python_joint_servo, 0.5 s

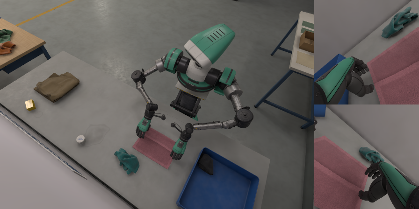R joints 63 43 -61 106 34 -76 57, 574 -141 72, 7 0 -100, 100 -1 7, 52, tips 15 13 125, 21 80 126, 4 81 125, -13 81 122, -27 83 109. L joints 100 40 -106 100 48 -58 77, 591 107 66, 7 -1 -100, -100 2 -7, 42, tips 14 -18 125, 21 -75 125, 4 -75 126, -12 -75 122, -27 -78 109. Torso joints 239. Base. Camera 987 130 1161, -52 -24 -82, -49 87 5
right.servo_j([1.093, 0.757, -1.067, 1.849, 0.586, -1.324, 0.987])
right.gripper.move(0.052)
right.move_thumb(0.015, 0.013, 0.125)
right.move_index(0.021, 0.080, 0.126)
right.move_middle(0.004, 0.081, 0.125)
right.move_ring(-0.013, 0.081, 0.122)
right.move_little(-0.027, 0.083, 0.109)
left.servo_j([1.742, 0.693, -1.858, 1.749, 0.833, -1.020, 1.339])
left.gripper.move(0.042)
left.move_thumb(0.014, -0.018, 0.125)
left.move_index(0.021, -0.075, 0.125)
left.move_middle(0.004, -0.075, 0.126)
left.move_ring(-0.012, -0.075, 0.122)
left.move_little(-0.027, -0.078, 0.109)
torso.move(0.239)
base.move(0.000, 0.000, 0.000)

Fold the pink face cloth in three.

right.servo_j([1.166, 0.658, -1.086, 1.615, 0.649, -1.258, 0.886])
right.gripper.move(0.044)
right.move_thumb(0.015, 0.018, 0.125)
right.move_index(0.021, 0.076, 0.126)
right.move_middle(0.004, 0.078, 0.125)
right.move_ring(-0.013, 0.075, 0.122)
right.move_little(-0.027, 0.077, 0.109)
left.servo_j([1.720, 0.572, -1.836, 1.514, 0.957, -0.967, 1.204])
left.gripper.move(0.037)
left.move_thumb(0.015, -0.020, 0.125)
left.move_index(0.021, -0.073, 0.125)
left.move_middle(0.004, -0.072, 0.125)
left.move_ring(-0.012, -0.073, 0.122)
left.move_little(-0.027, -0.076, 0.109)
